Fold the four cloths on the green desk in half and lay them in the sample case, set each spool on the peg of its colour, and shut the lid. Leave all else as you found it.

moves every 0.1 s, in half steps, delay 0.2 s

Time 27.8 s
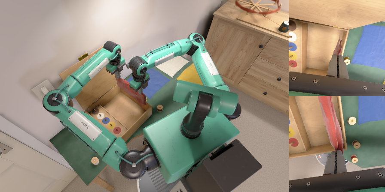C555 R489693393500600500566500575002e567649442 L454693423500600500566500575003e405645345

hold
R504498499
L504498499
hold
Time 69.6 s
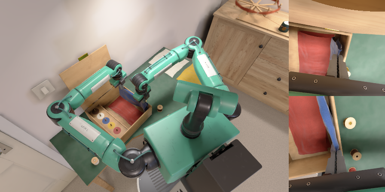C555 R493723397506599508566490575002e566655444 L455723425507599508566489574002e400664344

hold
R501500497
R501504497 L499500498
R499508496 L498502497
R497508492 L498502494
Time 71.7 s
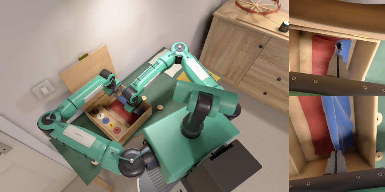C555 R480731383508599509566488575002e547659437 L446730414508599509566488574002e393667332

hold
R498502494 L498502497
R495506489 L495506492
R489512483 L490512485502500499500
R485518481 L486518483
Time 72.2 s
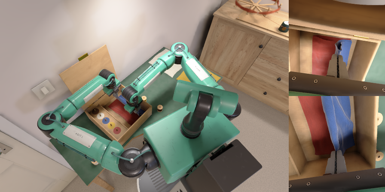C555 R480731383508599509565488575002e545660436 L445731414508599509566488574002e392668330

R484522479 L485520481
R485522477 L486522483
R486522478502502499500 L486522483
R484524479 L486522483503500501500
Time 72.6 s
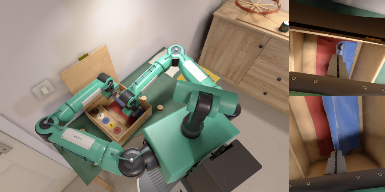C555 R476736379508599509565488575002e540663433 L442735410509599509566487574002e390671326

R486524478502500499500e471514481 L487524484
R487526480e475512483 L487526484502500499500e495512482
R488526482 L488524486e493506483
R490526485 L488522486
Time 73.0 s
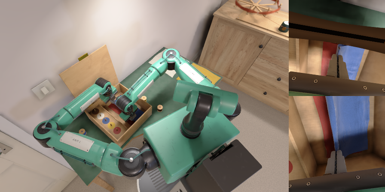C555 R472742374509599511566486574002e533666429 L438742406509599510566486574002e388673321

R494520487 L492518488
R496514491 L496510493
L499504496
hold
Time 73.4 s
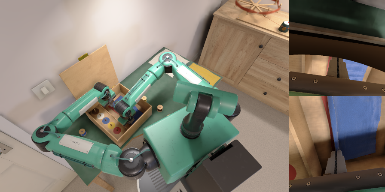C555 R470747371509599511566486574002e530669427 L436746404509599511566486574002e387675318

hold
hold
R501498497500500500512 L499498498500500500512
R499498496500500500520 L497498495500500500520
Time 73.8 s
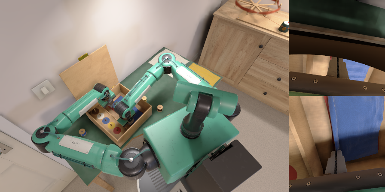C555 R469747371509599511566486574002e530669427 L436747403509599511566486574002e387675318

R499498496 L495498492
R501498497 L496498491
L498496494
R502496499
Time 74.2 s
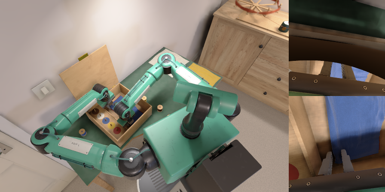C555 R469747370509599511566486574022e529669426 L435747402510599511565486574022e387675316

R501490497497500502500 L501490497498500504500
R501484497493500504500 L498484494494500506500
R502478499494500506500 L498476494494500506500
R501472497494500506500 L497470495493500507500
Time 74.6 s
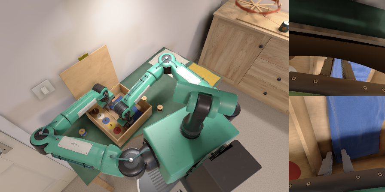C555 R469745370507599507566490575022e531669427 L434744401507599508566490575022e387674316

R501458497493500507500 L499458496493500507500
R503446501493500507506 L503446501494500506506
R504432502494500506500e523470514 L509432506494500506500
R508424505493500504507e525464512 L514422510493500504507
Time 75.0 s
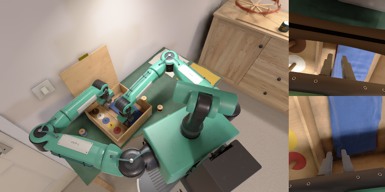C555 R468737370502600503566496575028e535666430 L433736401503600504566495575028e388669318

R515418512 L521416517495500503500
R521412522498500501507 L525412524497500502507
R529414529 L529414529e521456536
R535422535500500500503 L530420528500500500503
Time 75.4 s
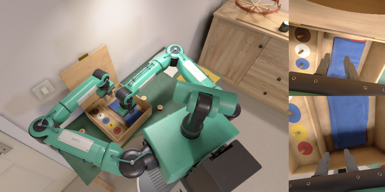C555 R471719373500600500566500575042e542657433 L437718405500600500566500575042e391661325

R534436533 L529432526
R529450529 L524450522
R519468518 L517470515
R511484510 L510484508
